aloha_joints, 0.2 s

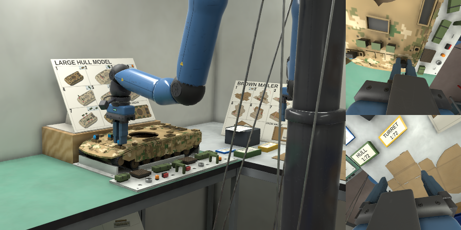R joints 51 -7 116 0 -110 -36, 273 -453 154, 0 0 -100, -26 -97 0, 94. L joints 4 6 93 0 -99 -85, 476 241 107, 0 0 -100, -99 -14 0, 17. Torso joints 815. Base. Camera -776 1048 444, 76 -63 -16, -63 -77 3
[0.064, 0.112, 1.622, 0.001, -1.733, -1.489, 0.18, 0.887, -0.118, 2.026, -0.002, -1.912, -0.625, 1.00, 0.815, 0.000, 0.000, 0.000]

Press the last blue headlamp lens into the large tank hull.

[0.064, 0.114, 1.582, 0.001, -1.695, -1.490, 0.00, 0.883, -0.117, 2.025, -0.003, -1.912, -0.622, 1.00, 0.815, 0.000, 0.000, 0.000]
